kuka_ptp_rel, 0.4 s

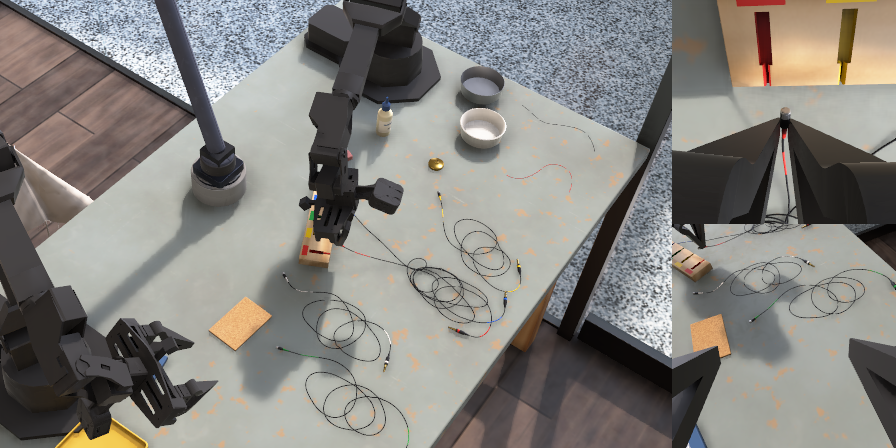R joints -22 -23 133 53 81 77, 311 -400 201, 24 75 -62, 93 -35 -7, 66. L joints 70 35 73 -10 71 95, 271 6 47, 17 5 -99, -38 93 -2, 4. Camera 821 -881 1338, -34 54 -77, 81 59 5

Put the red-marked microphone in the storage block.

L: PTP_REL {A1 1.59, A2 3.71, A3 -5.71, A4 4.22, A5 3.16, A6 4.50}
L: GRIP(2.2)
